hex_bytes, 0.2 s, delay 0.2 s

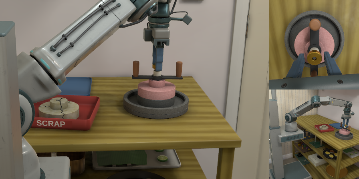R 81 375 1361, 0 100 0, 13 0 -99, 42. Base. Camera 519, 1 32 95, 100 -2 0

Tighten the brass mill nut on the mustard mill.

8048008017FA8053029D4800800800
